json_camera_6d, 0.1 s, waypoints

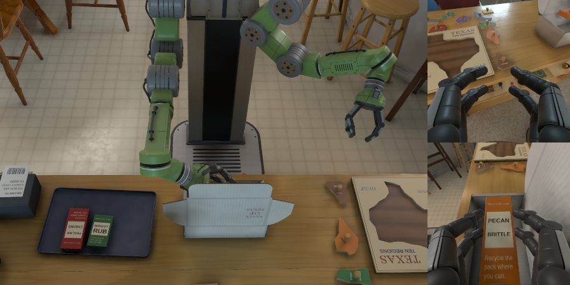R 43 146 1283, 77 38 52, 3 78 -62, 43, tips 18 -30 146, 18 29 146, -18 32 147, -18 -33 147. L 468 -24 1432, -28 96 -6, -95 -27 17, 36, tips 18 26 147, 18 -26 147, -18 -26 147, -18 26 147. Base. Camera 1216, 4 -62 -78
{"right": {"position": [0.043, 0.146, 1.283], "rotation": [0.640, -0.490, -0.592, 0.027, 0.784, -0.620], "gripper": 0.043, "thumb": [0.018, -0.030, 0.146], "index": [0.018, 0.029, 0.146], "middle": [-0.018, 0.032, 0.147], "ring": [-0.018, -0.033, 0.147]}, "left": {"position": [0.468, -0.024, 1.432], "rotation": [-0.149, -0.104, -0.983, -0.948, -0.268, 0.172], "gripper": 0.036, "thumb": [0.018, 0.026, 0.147], "index": [0.018, -0.026, 0.147], "middle": [-0.018, -0.026, 0.147], "ring": [-0.018, 0.026, 0.147]}, "base": [0.000, 0.000, 0.000]}

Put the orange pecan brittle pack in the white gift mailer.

{"right": {"position": [0.042, 0.150, 1.288], "rotation": [0.641, -0.490, -0.591, 0.027, 0.784, -0.620], "gripper": 0.044, "thumb": [0.018, -0.030, 0.146], "index": [0.018, 0.030, 0.146], "middle": [-0.018, 0.006, 0.140], "ring": [-0.018, -0.008, 0.140]}, "left": {"position": [0.469, -0.024, 1.432], "rotation": [-0.149, -0.104, -0.983, -0.948, -0.268, 0.172], "gripper": 0.036, "thumb": [0.018, 0.025, 0.146], "index": [0.018, -0.026, 0.147], "middle": [-0.018, -0.026, 0.147], "ring": [-0.018, 0.026, 0.147]}, "base": [0.000, 0.000, 0.000]}
